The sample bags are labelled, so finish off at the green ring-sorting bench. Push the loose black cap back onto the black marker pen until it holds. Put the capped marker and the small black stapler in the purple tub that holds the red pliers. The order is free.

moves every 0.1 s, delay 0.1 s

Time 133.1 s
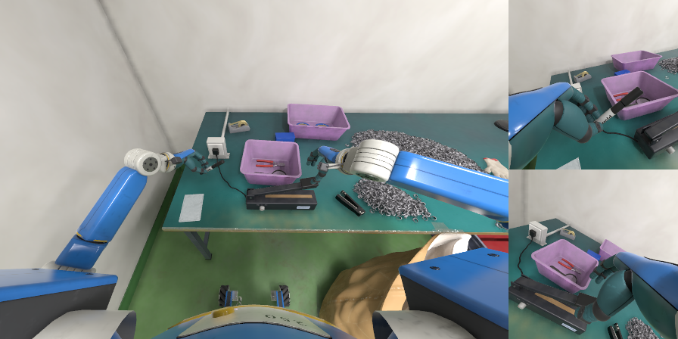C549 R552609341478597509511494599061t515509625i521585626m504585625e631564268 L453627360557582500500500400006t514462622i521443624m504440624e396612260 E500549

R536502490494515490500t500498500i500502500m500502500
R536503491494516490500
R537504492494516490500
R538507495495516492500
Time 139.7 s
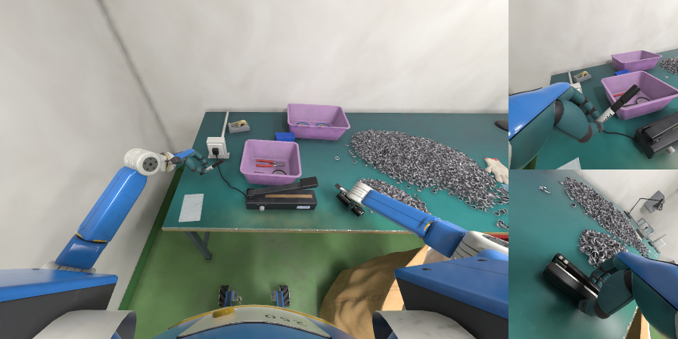C549 R622684352500600500588500548031t515522624i522568625m504569625e618594269 L453627359557582500500500400006t516463623i520442624m504442624e396612260 E500549

R500485498
R500483498e506489500
R499480499
R499479500
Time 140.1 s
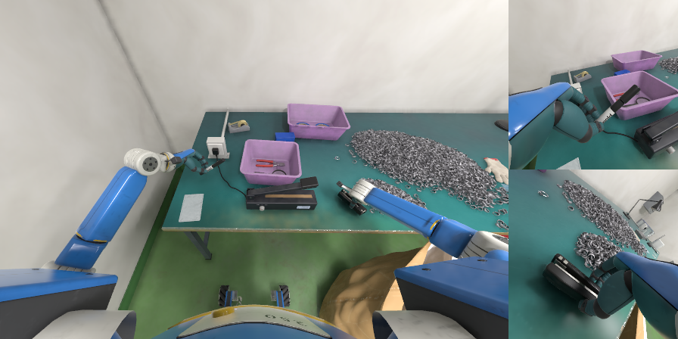C549 R622680352500600500588500548031t515522624i522568625m504569625e620591268 L453627359557582500500500400006t516463623i520442624m504442624e396612260 E500549

R498486500
hold
hold
hold
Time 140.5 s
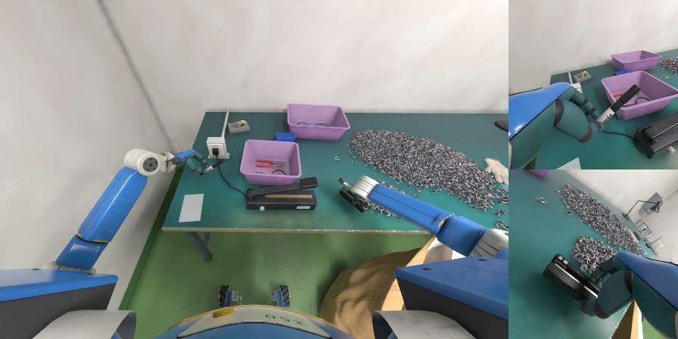C549 R622675352500600500588500548031t515522624i522568625m504569625e622589268 L453627359557582500500500400006t516463623i520442624m504442624e396612260 E500549

R499490499
R499481498500499500500
R500470498500497500500
R500463498500497500500
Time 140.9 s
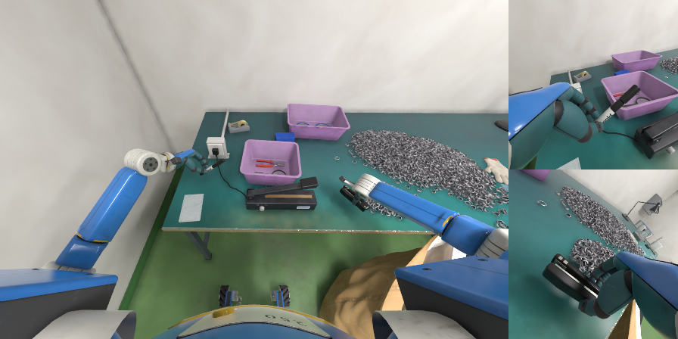C549 R621671352500600500588500548031t515522624i522568625m504569625e623587267 L453627359557582500500500400006t516463623i520442624m504442624e396612260 E500549

R499455498500496500500
R499450499500496500500e514471494
R499449499500496500500e513469495
R498449500500496500500e511470495
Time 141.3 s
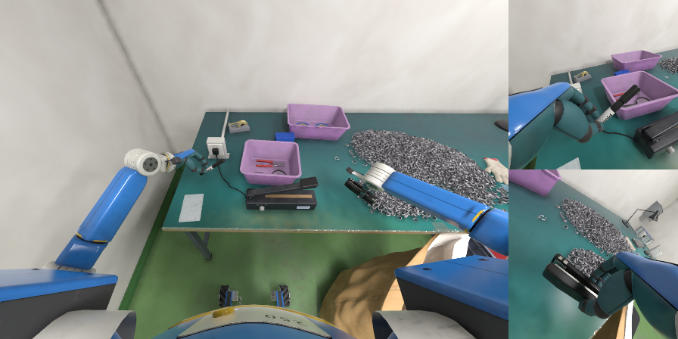C549 R621654352500600500585500553031t515522624i522568625m504569625e628578265 L453627359557582500500500400006t516463623i520442624m504442624e396612260 E500549

R497449500500495500500e509472495
R496451500500495500500e507473496
R493454501500495500500
R489460501500495500500
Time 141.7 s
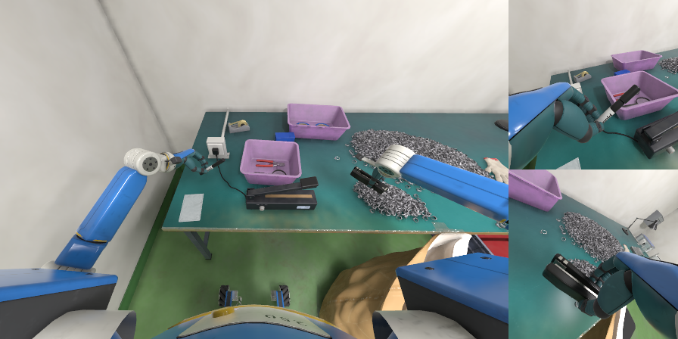C549 R620635352500600500581500558031t515522624i522568625m504569625e632566263 L453627359557582500500500400006t516463623i520442624m504442624e396612260 E500549

R483465503500493500500
R478471503500493500500
R473477504500492500500
R469482506500491500500
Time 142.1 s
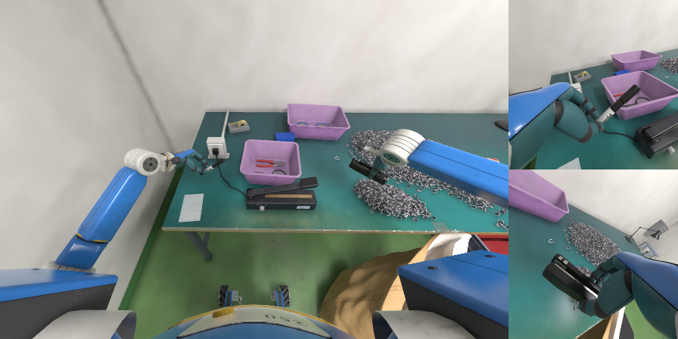C549 R614623353500600500576500565031t515522624i522568625m504569625e633560263 L453627359557582500500500400006t516463623i520442624m504442624e396612260 E500549

R463489508500490501500
R458493509500490501500
R455497509500489500500t503522494
R452499510500489500500e487513524
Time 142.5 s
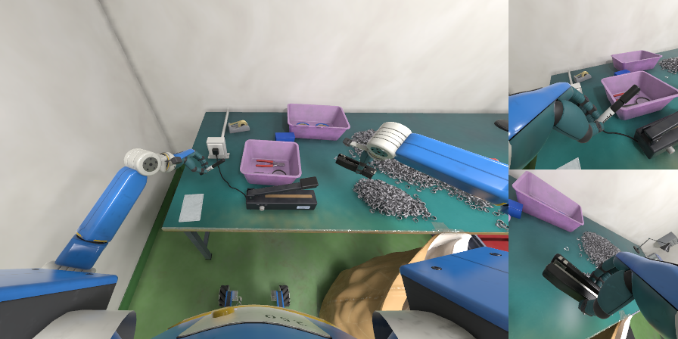C549 R599619357500600500566500575031t515522624i522568625m504569625e631563268 L453627360557582500500500400006t516463623i520442624m504442624e396612260 E500549

R451501509500489500500
R452501509501489500500
R452502509501488500500
R452501510500488501500
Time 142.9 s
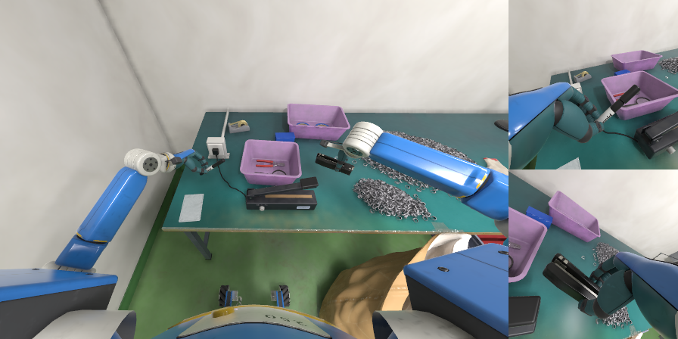C549 R581621361500600500554500584031t516522624i522568625m504568625e625568277 L453627359557582500500500400006t516463623i520442624m504442624e396612260 E500549

R452501510500488501500
R452500509500489500500e478511525
R452501509501489500500e477508525
R452500509501489500500
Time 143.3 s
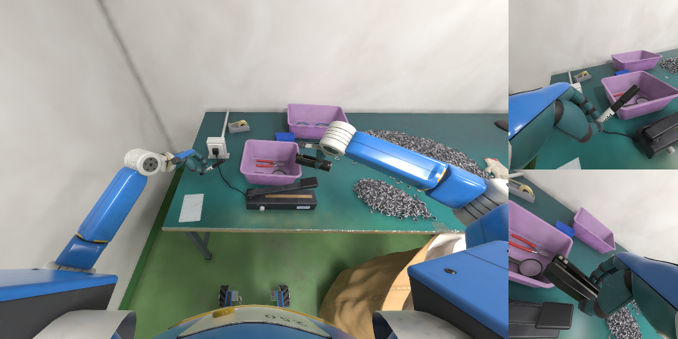C549 R562622365500600500540500592031t516522624i522568625m504568625e617574286 L453627359557582500500500400006t516463623i520442624m504442624e396612260 E500549

R453500509500489500500
R453500509500488501500
R453501510500488501500
R453502510501489501500
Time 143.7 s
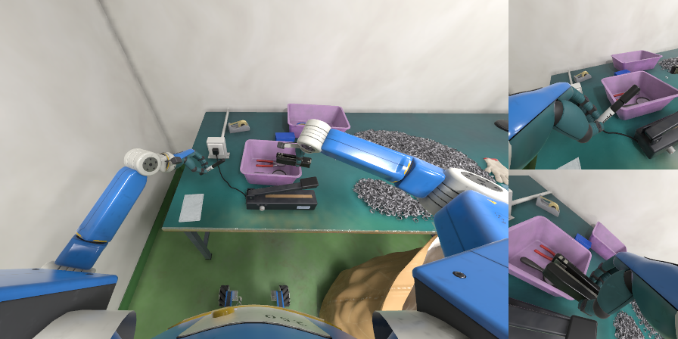C549 R543623369500600499525500597031t516522624i522568625m504568625e607577296 L453627359557582500500500400006t516463623i520442624m504442624e396612260 E500549

R456501508501490500500
R461500507501491500500e474500517 Lt503468483i499523488m500508496
R469499505501492500500
R478499504500494501500
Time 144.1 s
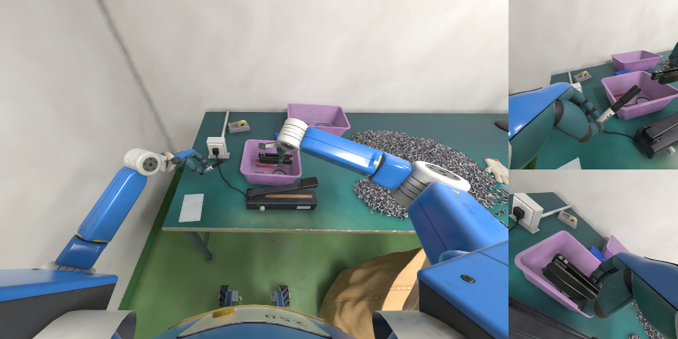C549 R527624373500600500512500599031t516522624i522568625m504568625e596579303 L453627359557582500500500400006t515463623i522443624m504441624e396612260 E500549

R489499501
R496498499t501522494m501492497 Li497521489
hold
hold
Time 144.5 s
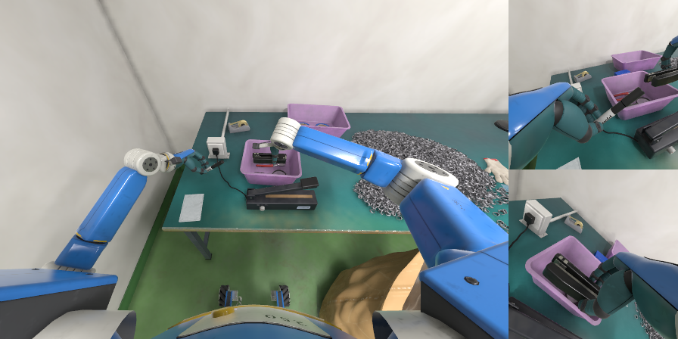C549 R522624374500600500508500600031t516522624i522568625m504568625e592579305 L453627359557582500500500400006t514462622i522443624m504440624e396612260 E500549

R501498499
B501500500
Lt506469483m500510495 B509499500
B523498500
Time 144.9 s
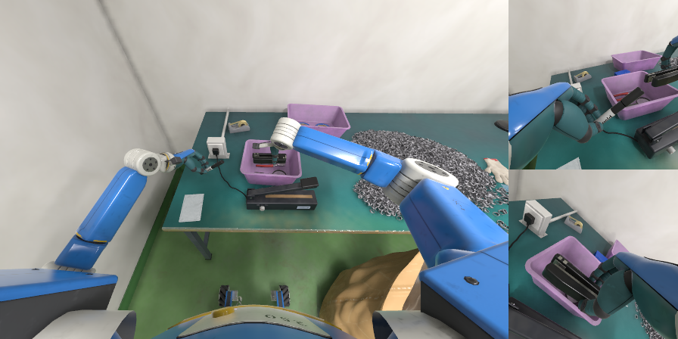C549 R522624374500600500508500600031t515522624i522567625m504568624e592579305 L453627359557582500500500400006t514462622i522443624m504440624e396612260 E500549

R501500502500500500500 B539496500
B550494500
B555494500
B554494500
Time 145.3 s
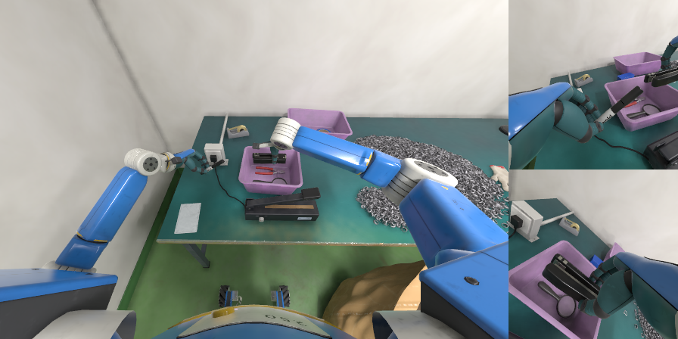C549 R522624375500600500508500600031t515522624i522567625m504568624e592579303 L453627360557582500500500400006t515462622i522443624m504441624e397612258 E500549

B547495500
B534496500
Li497522488m501509496 B518499500
hold
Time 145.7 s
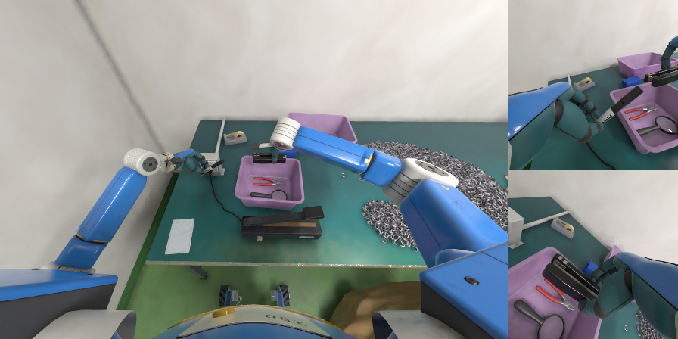C549 R522625373500600499508501600031t515522624i522567625m504568624e592578302 L453627358557582500500499400006t515462622i522443624m504441624e396612257 E500549

hold
hold
hold
hold
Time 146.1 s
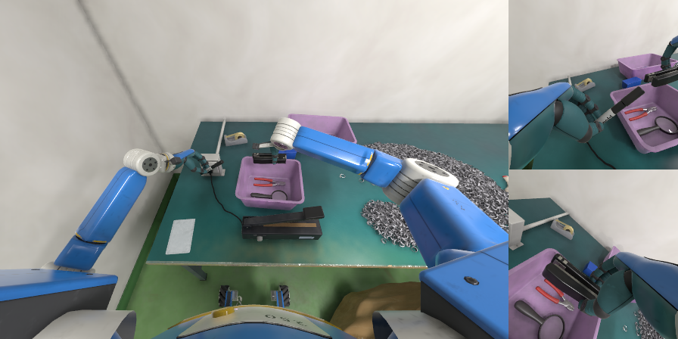C549 R522624374500600500508500600031t515522624i522567625m504568624e593579306 L453627359557582500500500400006t515462622i523443624m505441624e396612261 E500549

hold
Lt506468483
hold
hold
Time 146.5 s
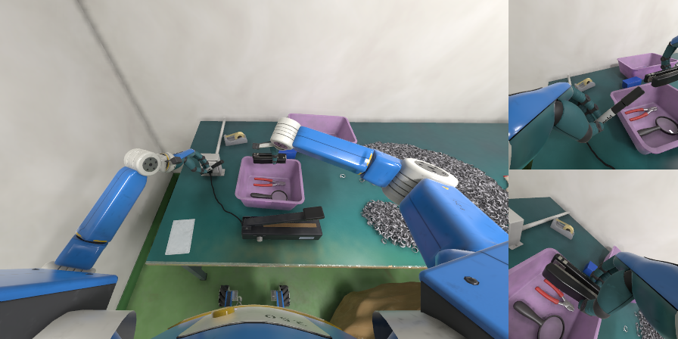C549 R522624374500600500508500600031t515522624i522567625m504568624e592579305 L453627359557582500500500400006t516462623i523443624m505441624e396612260 E500549

hold
R500504500
R499510500
R498518499500499500500
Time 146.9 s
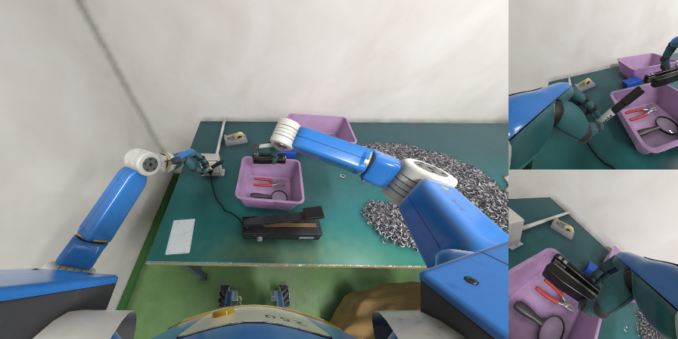C549 R522625374500600500508500600031t515522624i522567625m504568624e592579305 L453627359557582500500500400006t516462623i523443624m505441624e396612260 E500549

R496522499
R495528500
R496531501500499500500
R496534501
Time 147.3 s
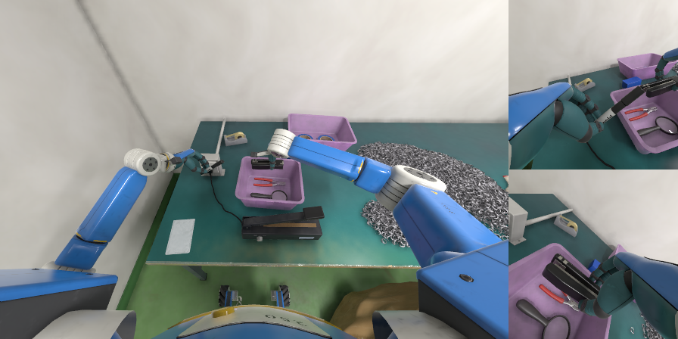C549 R520635375500600500507500600031t515522624i522567625m504568624e590583305 L453627359557582500500500400006t516462623i523443624m505441624e396612260 E500549

R496533501 Lt507468483i496522488
R495533500501499501500e490513497
R495533500e489512498
R495533500501499500500
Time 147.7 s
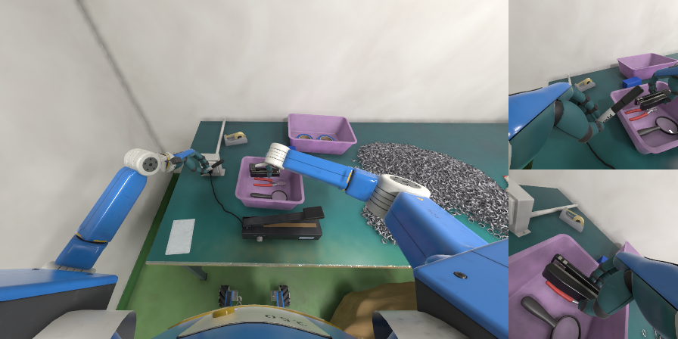C549 R518650375500600500506500600031t515522624i522567625m504568624e586589303 L453627359557582500500500400006t517463623i523443624m505441624e396612260 E500549

R496534501500499500500
R496532501
R496532501500499501500
R496530500
